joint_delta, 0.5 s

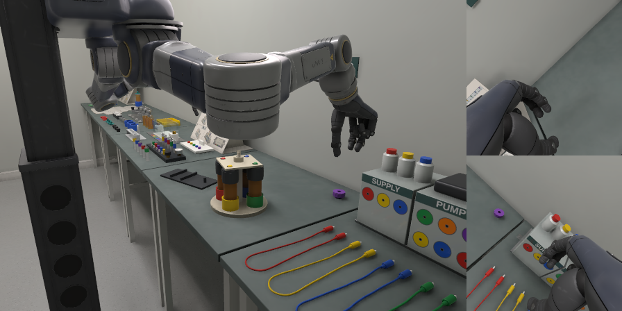R joints 82 82 -83 104 76 -62 14, 485 -351 1045, 0 0 -100, 99 15 0, 54, tips 15 13 124, 24 81 125, 6 82 125, -10 40 66, -21 39 60. L joints 86 64 -71 106 68 -77 1, 454 377 1033, 0 0 -100, -99 16 0, 36, tips 15 -21 124, 24 -72 126, 6 -73 125, -10 -40 66, -21 -39 60. Torso joints 627. Base. Camera -102 -842 1245, 48 83 -29, 87 -50 -1

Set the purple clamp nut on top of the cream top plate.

R271541500374450491627494t500503501i500498501m500496501r500500501l500500500 L500502503501503498501501t500500500i500500500r500500499l500500500 T498 B500500500
